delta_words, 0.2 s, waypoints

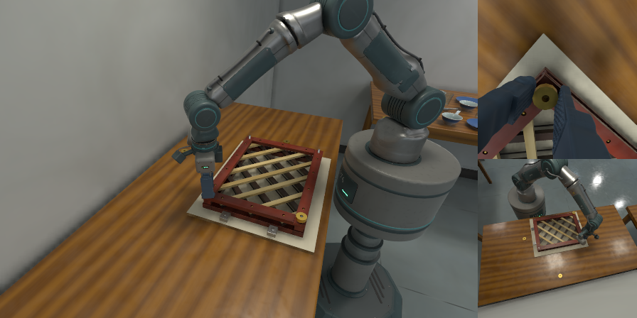R -83 497 596, 0 100 9, -10 -9 99, 27. Base. Camera 576, 1 56 83, 100 -2 0

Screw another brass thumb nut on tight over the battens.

R down 3 close 10 B500500500
